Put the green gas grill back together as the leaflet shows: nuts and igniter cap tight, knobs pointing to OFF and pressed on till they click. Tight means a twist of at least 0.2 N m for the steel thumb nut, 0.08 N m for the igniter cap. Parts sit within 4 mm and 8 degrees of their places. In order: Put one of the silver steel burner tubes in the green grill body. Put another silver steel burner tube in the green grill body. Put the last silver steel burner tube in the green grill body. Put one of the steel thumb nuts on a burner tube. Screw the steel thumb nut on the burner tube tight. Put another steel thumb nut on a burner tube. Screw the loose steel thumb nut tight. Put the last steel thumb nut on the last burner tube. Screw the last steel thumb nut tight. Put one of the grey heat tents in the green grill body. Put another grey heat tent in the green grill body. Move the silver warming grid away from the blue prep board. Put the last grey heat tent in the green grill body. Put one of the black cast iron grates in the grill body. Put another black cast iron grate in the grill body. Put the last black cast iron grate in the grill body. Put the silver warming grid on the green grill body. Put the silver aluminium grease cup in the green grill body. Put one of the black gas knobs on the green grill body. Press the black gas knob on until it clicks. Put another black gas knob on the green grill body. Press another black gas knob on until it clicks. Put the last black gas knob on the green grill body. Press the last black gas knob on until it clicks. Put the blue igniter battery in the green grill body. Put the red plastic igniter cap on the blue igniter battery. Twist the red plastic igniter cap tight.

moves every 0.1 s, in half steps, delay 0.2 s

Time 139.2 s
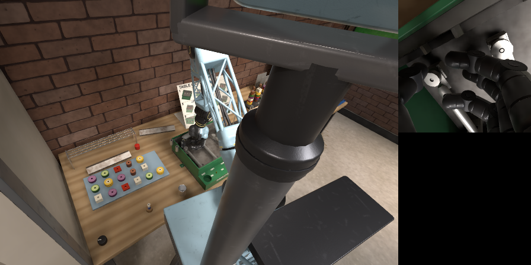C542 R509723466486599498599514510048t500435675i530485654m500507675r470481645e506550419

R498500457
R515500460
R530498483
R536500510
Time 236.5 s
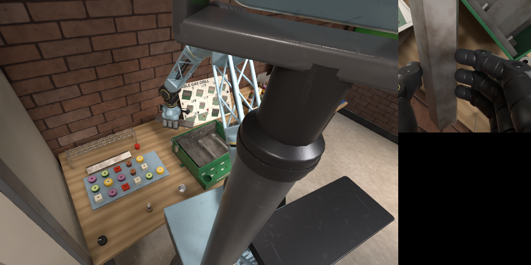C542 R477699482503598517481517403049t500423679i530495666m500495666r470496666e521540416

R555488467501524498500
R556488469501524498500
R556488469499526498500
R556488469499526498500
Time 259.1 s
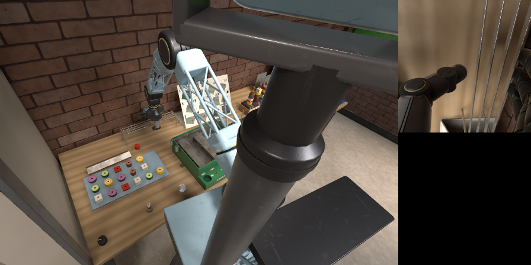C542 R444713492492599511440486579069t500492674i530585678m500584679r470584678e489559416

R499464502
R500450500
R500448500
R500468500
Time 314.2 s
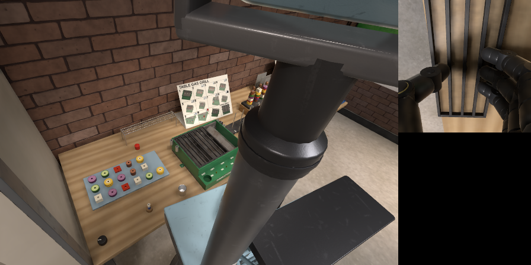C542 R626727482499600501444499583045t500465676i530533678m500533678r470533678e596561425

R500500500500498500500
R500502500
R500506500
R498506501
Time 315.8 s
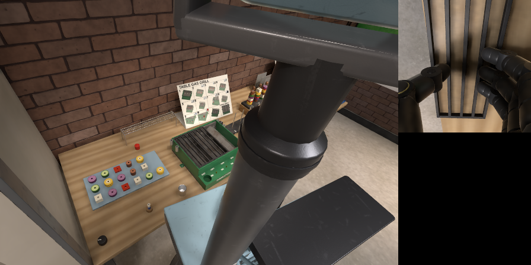C542 R626727482499600501443499582041t500467676i530533678m500531678r470531678e597561425

Rt500505498i500493499m500497499r500498499
R499502498r500497499
Rt500504499m500496499
Rt500505498i500496499
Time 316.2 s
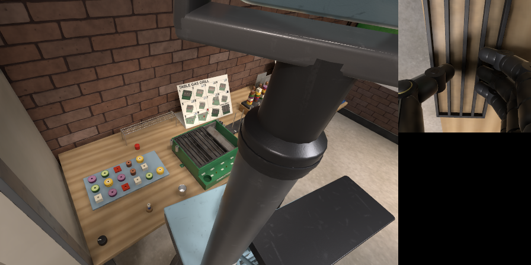C542 R626727482499600501443499582033t500473675i530529678m500528678r470528678e596561425

Rt500506498r500496499
Rt500507498m500495499
Ri500495499r500495499
Rt500508498m500494499
Rt500509498i500494499
Rt500510497r500494499
Ri500493498m500493498
Rt500511496r500493498
Rt500512496m500492498
Ri500492498r500492498
Rt500513496m500491498
R499498498t500514495i500491498
R499490498
R499478498t500516494i500491497m500490497r500491497
R500458500
R500444500
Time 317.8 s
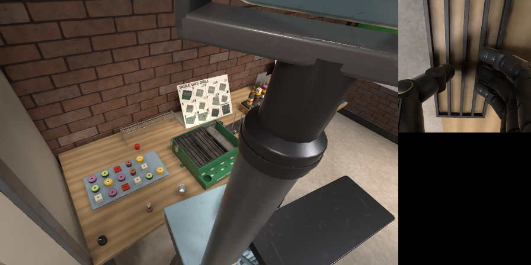C542 R626727482499600501443499582032t500473675i530528678m500528678r470528678e596561425

R496430499499502498500t500518493i500489497m500489497r500490497
R490422501499506498500
R479416500500512500500t500520493r500489497
R470416498500518500500
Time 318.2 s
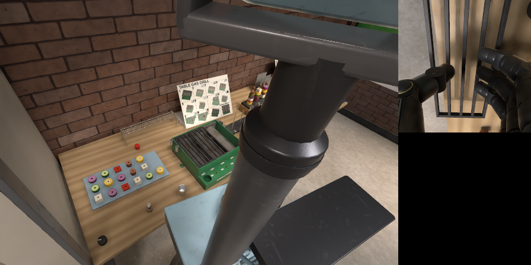C542 R625714482500600501444499583032t500473675i530528678m500528678r470528678e594553421

R453424497498526501500
R439434499498534501500
R426450497500542500500
R422462496500548500500
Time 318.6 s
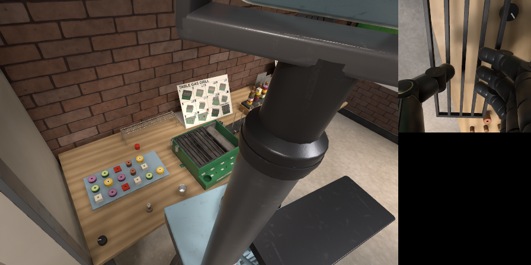C542 R617698482500600501459499591032t500473675i530528678m500528678r470528678e584542415

R415476496500550500500
R412484497500550500500
R411492495498552501500
R411494495498552501500
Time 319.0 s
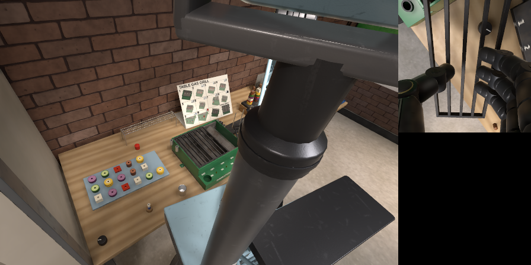C542 R600692481500600501494499600032t500473675i530528678m500528678r470528678e569534412

R412496497500550500500
R411498495500550500500
R411498495500550500500
R412500497500550500500
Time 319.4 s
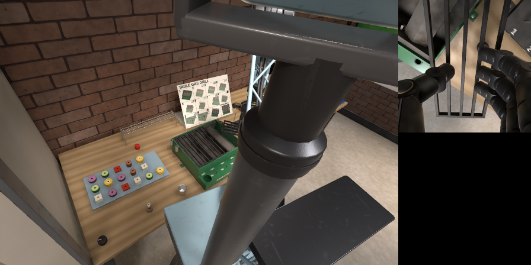C542 R581691480501600501533499595032t500473675i530528678m500528678r470528678e553532412

R416504498500550500500
R420508496500546500500
R432514495500538500500
R447518497500530500500
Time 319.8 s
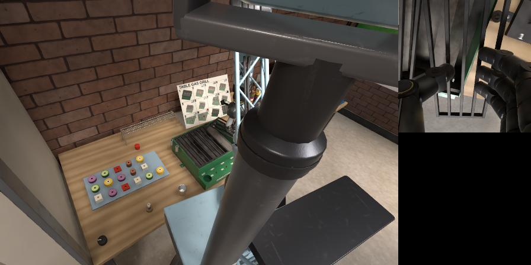C542 R562692479501600501566499575032t500473675i530528678m500528678r470528678e537532412

R470522498500518500500
R487522500500508500500
R498512499
hold
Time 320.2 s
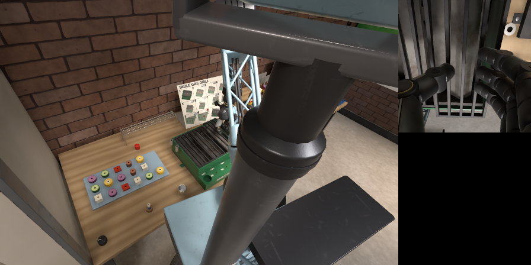C542 R552697479501600500579499561032t500473675i530528678m500528678r470528678e527535413

hold
R500496500
hold
hold
R502498499502500501500
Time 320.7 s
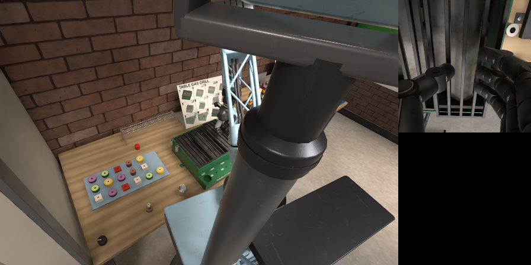C542 R552699479501600501579499561032t500473675i530528678m500528678r470528678e527536414

R502500499
R502500499
R500500500
hold
hold
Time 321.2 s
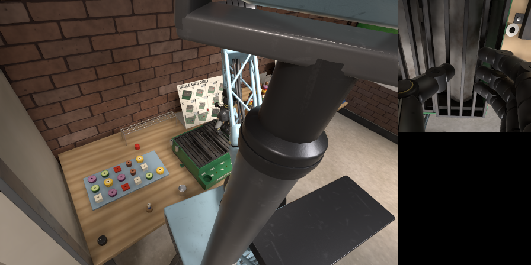C542 R552699479501600502579498561032t500473675i530528678m500528678r470528678e528536414

hold
hold
R500496500500502500500
R502498499501502502500
R502502499
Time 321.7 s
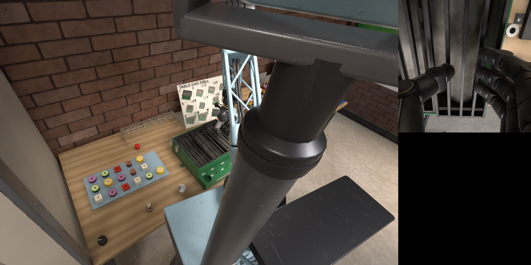C542 R552700479501600502580498561032t500473675i530528678m500528678r470528678e528537415

R502502499
R500500500
R500500500
R500504500
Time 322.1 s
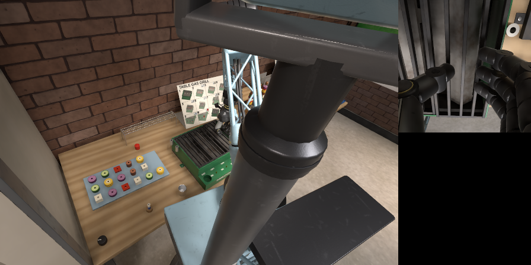C542 R553701479500600502580499560032t500473675i530528678m500528678r470528678e529537415

R500506500
R500506500
R499506498
R499504498
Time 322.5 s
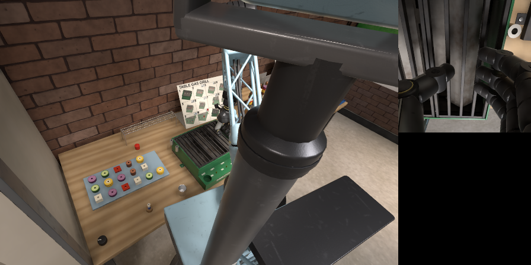C542 R553702479500600502580499560032t500473675i530528678m500528678r470528678e529538416

R500496500
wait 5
R499500498t500519492
Rt500514494i500492497m500492497r500492497
Rt500503498i500499499m500499499r500499499
Rt500494500i500504500m500504500r500504500
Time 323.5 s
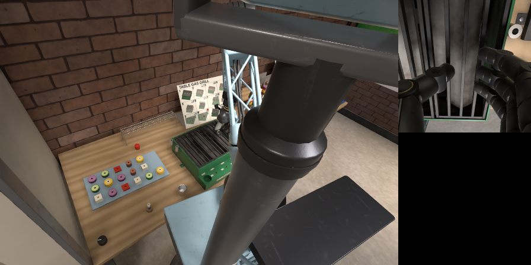C542 R553703479500600502580499560032t500473675i530528678m500528678r470528678e529538417

Rt500492501i500505500m500505500r500505500
Rt500492501
hold
Rt500498500
R500496500
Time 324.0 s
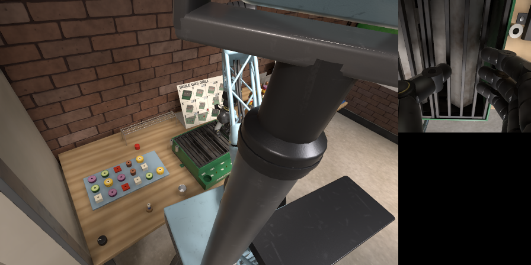C542 R553703479500600502580499560042t500467675i530532678m500532678r470532678e529538417

R500478500
R500458500
R500464500
hold
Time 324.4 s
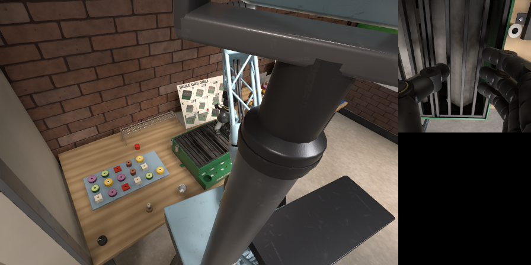C542 R553701479500600502580499560045t500465675i530533678m500533678r470533678e529537415

hold
hold
Rt500506500i500509500m500509500r500509500
Rt500509502i500512502m500512502r500512502
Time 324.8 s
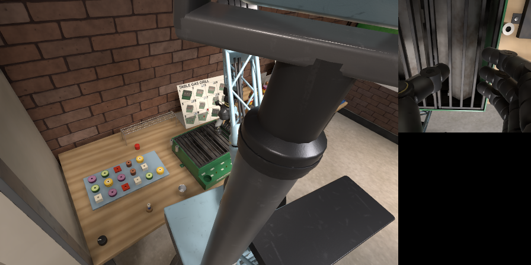C542 R553697479500600502580499560045t500465675i530533678m500533678r470533678e528535413

Rt500509501i500512501m500512501r500512501
Rt500510501i500512501m500512501r500512501
Rt500512499i500512500m500512500r500512500
Rt500513498i500512500m500512500r500512500
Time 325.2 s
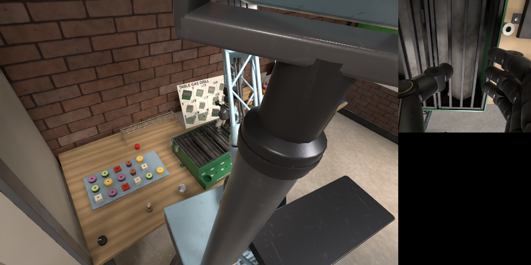C542 R553697479500600502580499560049t500472677i530544679m500544679r470544679e528535413

Rt500513497i500512499m500512499r500512499
Rt500510498i500512499m500512499r500512499
Ri500511499m500511499r500510499
Ri500508500m500508500r500508500
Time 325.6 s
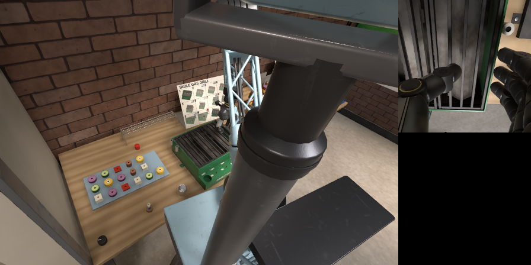C542 R553696479500600502580499560049t500485675i530558679m500558679r470558679e528535413

Ri500506500m500506500r500506500
Ri500505500m500505500r500505500
R500496500i500505500m500505500r500505500
R490478501500496500500i500505500m500505500r500504500
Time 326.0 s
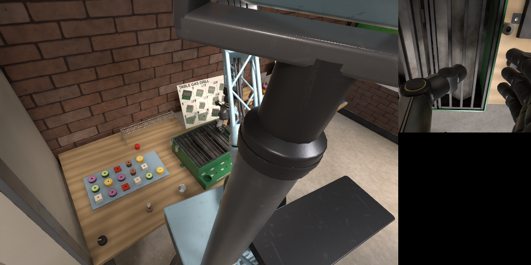C542 R553696479500600502580499560055t500491674i530570679m500570679r470569679e528535413

R473464502500488500500i500505500m500505500r500504500
R439470505499476498500i500505500m500505500r500504500
R409486510501462498500i500505500m500505500r500504500
R387500512503454497500i500505500m500505500r500504500
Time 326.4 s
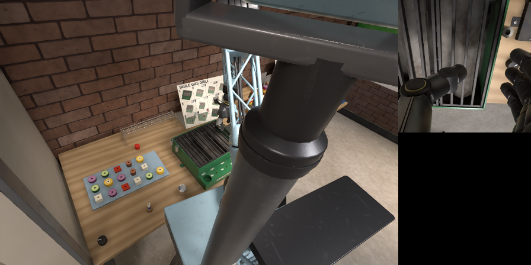C542 R550692479500600502577499563061t500491674i530576679m500576679r470575679e527532410

R380504510503450497500i500505499m500505499r500504500
R376504509503448497500r500504500
R375504514504448499500r500504500
R376504511504448499500i500501500
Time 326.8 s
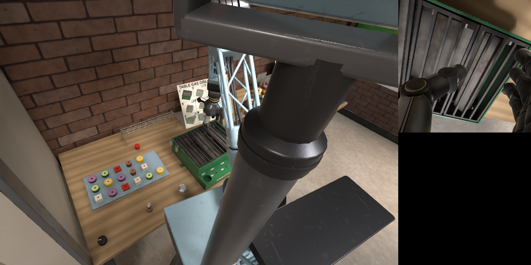C542 R528691482501600504553496584067t500492674i530582679m500582679r470580679e519532407

R377504513504448499500
R376504511504448501500
R376506511504448501500
R377504513504448501500
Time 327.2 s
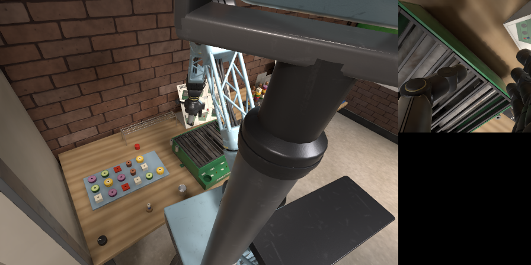C542 R501692484501600507517493598069t500492674i530584678m500584678r470584678e509535406

R377504513505448503500
R379504513505450503500
R384504511505452503500
R396504509503456503500
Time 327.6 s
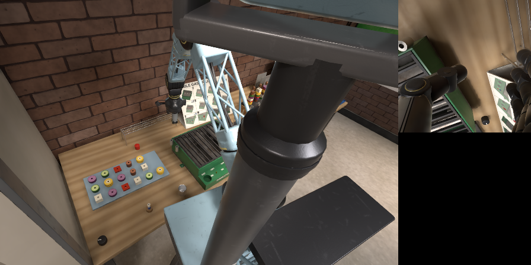C542 R474693487498600509477490597069t500492674i530585678m500584678r470584678e502539407

R413504509503464503500
R438502508503474503500
R456500505502482501500
R478500502501490502500
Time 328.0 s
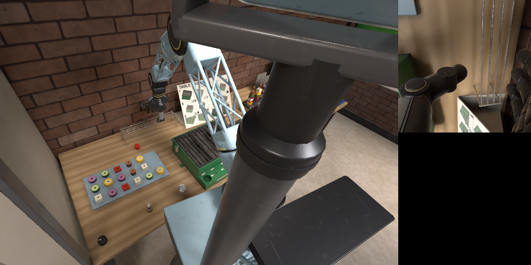C542 R451694490493599510448488584069t500492674i530584678m500584678r470584678e497545410

hold
hold
hold
R497518503
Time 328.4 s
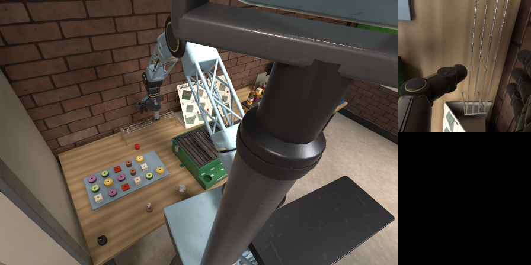C542 R445694490492599510440487579069t500492674i530584678m500584678r470584678e496547411

R495540506
R494554508502500499500
R494556508
R497550505
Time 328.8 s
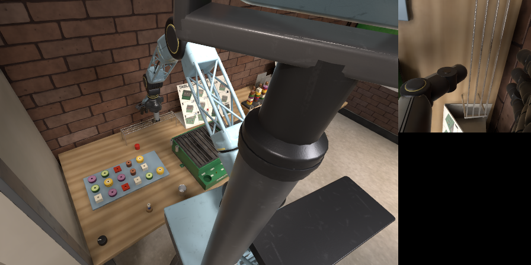C542 R445698491492599510440487579069t500492674i530584678m500584678r470584678e495550413

R501544502
R500532500
R499522498
R500510500
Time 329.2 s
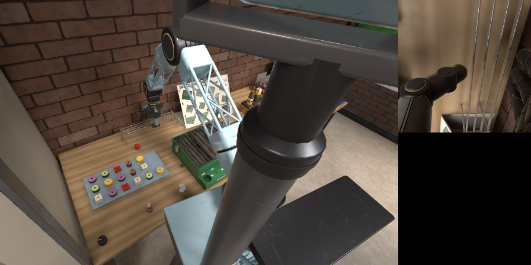C542 R444709492492599511440486579069t500492674i530584678m500584678r470584678e492557417

hold
R500500500
hold
Rt500512493i500497500m500496500r500498500
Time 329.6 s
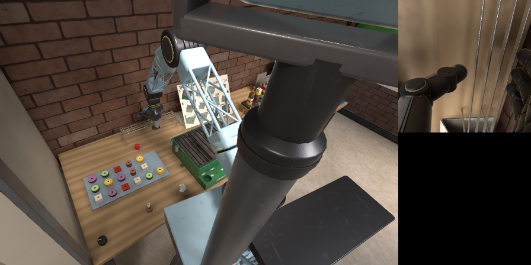C542 R444712492492599511440486579069t500492674i530584678m500584678r470584678e491559418

Rt500519488i500493502m500492502r500494501
Rt500518488i500493501m500492501r500494501
Rt500513489i500493501m500492501r500494501
Rt500515487i500494501m500491502r500493501
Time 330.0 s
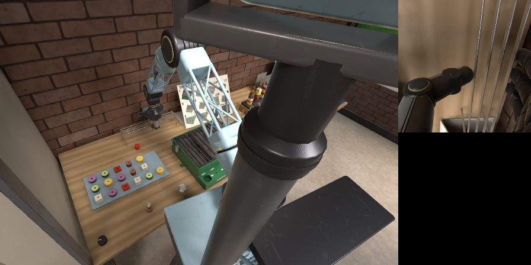C542 R444712492492599511440486579052t500504667i530580679m500579679r470580679e491559418

Rt500516486i500490502m500490502
Ri500489502r500492501
Rt500513489r500492502
Rr500491502
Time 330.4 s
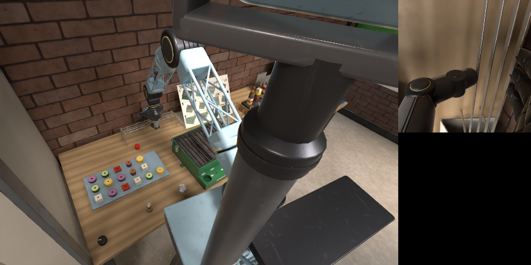C542 R444712492492599511440486579049t500507663i530580678m500580678r470580678e491559418

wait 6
R500486500
R502472499
R502458499
R502446499
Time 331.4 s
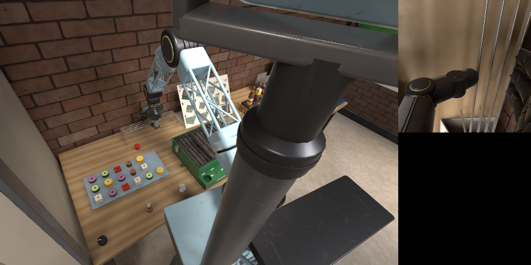C542 R443711492492599511440486579049t500508663i530580678m500580678r470581678e491558418

R500434500
R500422500
R500416500
R500412500
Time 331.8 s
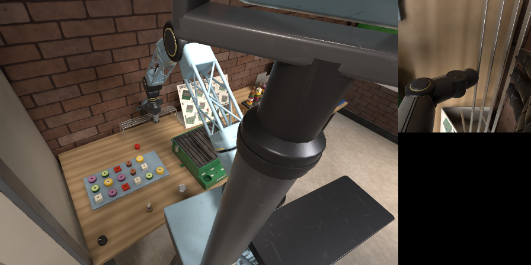C542 R444699492492599511440486579049t500508662i530580678m500580678r470581678e493552414

R500410500
R500408500
R500408500
R502410499
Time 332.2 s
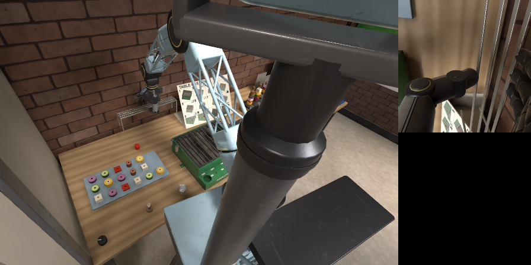C542 R444680492492599511440486579049t500508662i530580678m500580678r470581678e498542407

R514412498e520464467
R527418494e525462465
R550444487e535460471
R572472481e543462475
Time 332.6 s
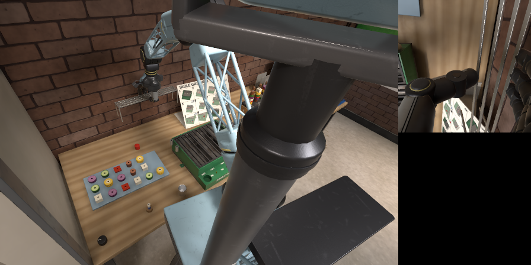C542 R446661492492599511440486579049t500508662i530580678m500580678r470581678e502534400

R584500480
R584516480
R581524478
R581526478
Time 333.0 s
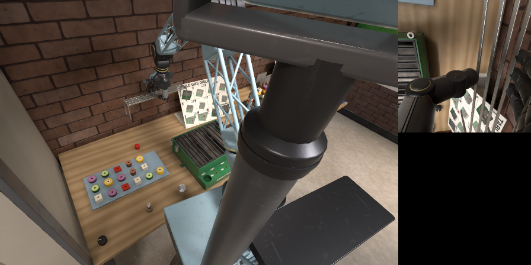C542 R461657488492599511440486579049t500508662i530580678m500580678r470581678e510526394

R583526478
R584528480
R584528480
R581526478
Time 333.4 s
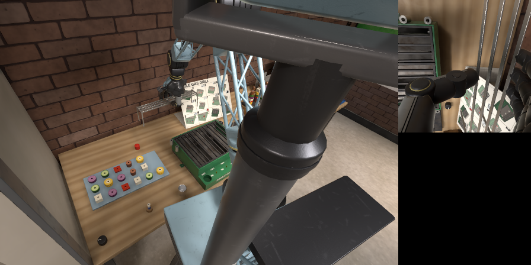C542 R478663483492599511440486579049t500508662i530580678m500580678r470581678e518522393

R581526478
R581526478
R581526478
R581526478
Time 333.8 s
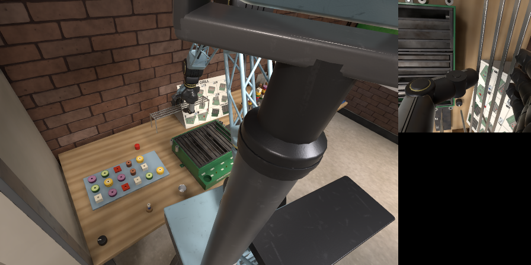C542 R496670479492599511440486579049t500508662i530580678m500580678r470581678e526520392

R579526479
R573528481500502500500
R564526483
R550526487
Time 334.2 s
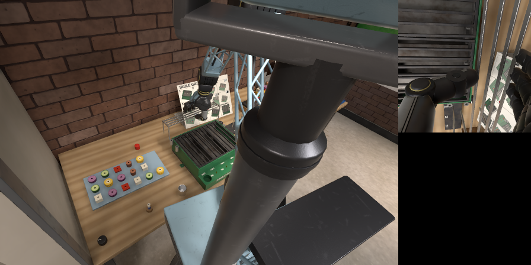C542 R513676474492599511440486579049t500508662i530580678m500580678r470581678e534519393

R533524490
R519522494
R508512498
hold
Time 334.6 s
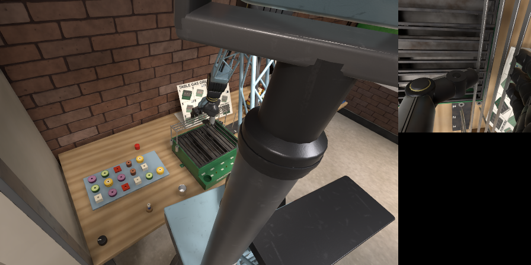C542 R523682472492599511441486579049t500508662i530580678m500580678r470581678e540520396

R500498500
hold
hold
hold
hold
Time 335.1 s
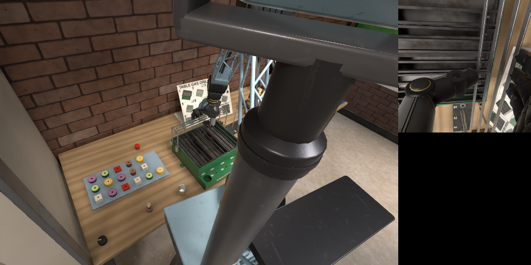C542 R523683472492599511441486580049t500508662i530580678m500580678r470581678e540521397

hold
R500500500
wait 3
R499500498503500503500
R498504501506500505500
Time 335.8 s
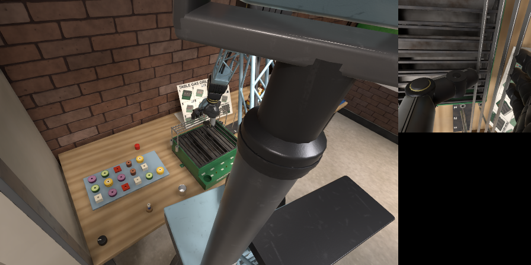C542 R523683472492599511441487580049t500508662i530580678m500580678r470581678e540521397

R500508500508500506500
R498510501508500506500
R500508500506500505500
R500504500503500503500
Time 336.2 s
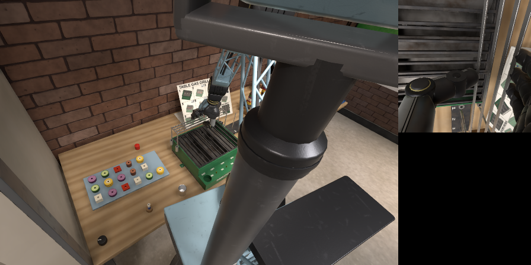C542 R523684472489598514441482579049t500508662i530580678m500580678r470581678e542521397

R500504500
hold
R500502500
R500502500
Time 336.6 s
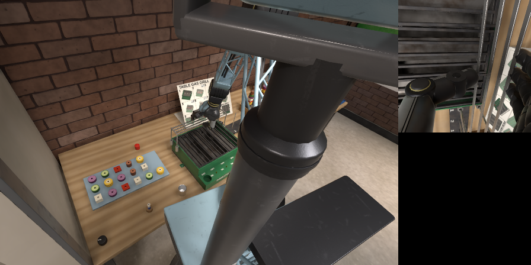C542 R523686472487598516442479579049t500508662i530580678m500580678r470581678e544522399

R500504500
R500504500
R500504500
R499506498
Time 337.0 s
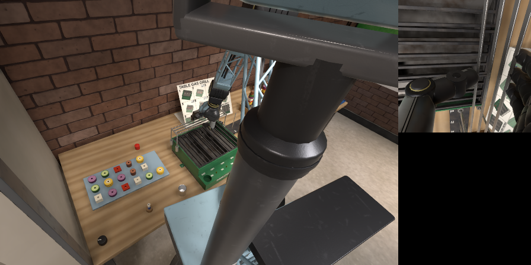C542 R523687472487598516442479579049t500508662i530580678m500580678r470581678e545522399

R499510498
R500510500
R500510500
R500508500
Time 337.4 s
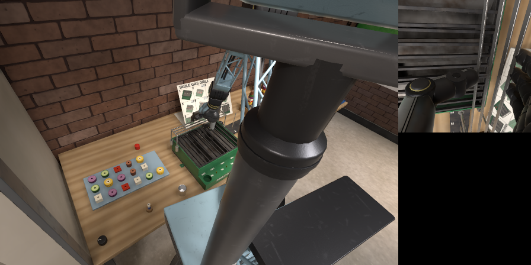C542 R523689472487598516442479579049t500508662i530580678m500580678r470581678e545523401

R500508500
R500510500
R500510500
R499510498
